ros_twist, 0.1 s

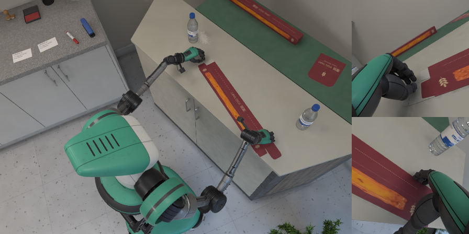R 579 -240 13, -8 3 -100, 96 -28 -8, 96, tips 15 -22 118, 21 115 119, 4 117 119, -13 117 116, -28 113 96. L 735 327 15, 51 -25 -82, -82 12 -55, 2, tips 16 -41 123, 21 -57 126, 4 -58 126, -12 -58 122, -28 -60 109. Base. Camera 21 -415 1413, 22 37 -90, 74 -67 -9

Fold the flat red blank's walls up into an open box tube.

right_twist: {linear: {x: -0.202, y: 0.074, z: 0.003}, angular: {x: 0.05, y: 0.00, z: -0.31}}
right_gripper: {position: 0.096}
right_thumb: {thumb_x: 0.000, thumb_y: 0.000, thumb_z: 0.000}
right_index: {index_x: 0.000, index_y: 0.000, index_z: 0.000}
right_middle: {middle_x: 0.000, middle_y: 0.000, middle_z: 0.000}
right_ring: {ring_x: 0.000, ring_y: 0.000, ring_z: 0.000}
right_little: {little_x: 0.000, little_y: 0.000, little_z: 0.000}
left_twist: {linear: {x: 0.000, y: 0.000, z: 0.000}, angular: {x: 0.00, y: 0.00, z: 0.00}}
left_gripper: {position: 0.011}
left_thumb: {thumb_x: -0.003, thumb_y: 0.012, thumb_z: 0.001}
left_index: {index_x: 0.000, index_y: 0.000, index_z: 0.000}
left_middle: {middle_x: 0.000, middle_y: 0.000, middle_z: 0.000}
left_ring: {ring_x: 0.000, ring_y: 0.000, ring_z: 0.000}
left_little: {little_x: 0.000, little_y: 0.000, little_z: 0.000}
cmd_vel: {linear: {x: 0.000, y: 0.000}, angular: {z: 0.00}}
